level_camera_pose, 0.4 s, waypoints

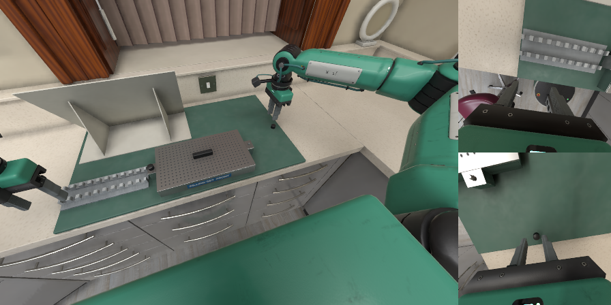R 179 419 546, -1 100 0, -31 -1 95, 31. L -447 378 161, 0 100 0, 95 0 31, 68. Base. Camera 512, 0 77 63, 100 0 0
R545605387499600500469499595031 L388594290500600500595500531068 B500500500

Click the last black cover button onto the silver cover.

R549615389500600500469500595031
